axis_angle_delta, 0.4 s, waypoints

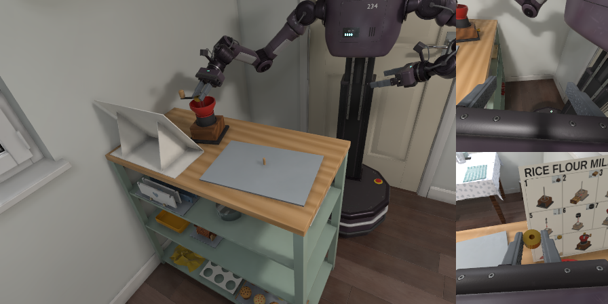R 599 -526 1121, 84 -21 -51, -24 -97 2, 27. L 289 103 1088, -31 -88 -36, -95 33 0, 110. Base. Camera 1443 98 1574, -69 -44 -58, -44 89 -15

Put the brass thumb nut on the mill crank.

right position: -7.2 -3.9 2.1; rotation: 0.80 0.40 0.45 1.5; gripper: 0.0
left position: 0.0 0.0 0.0
base: 0.0 0.0 0.0
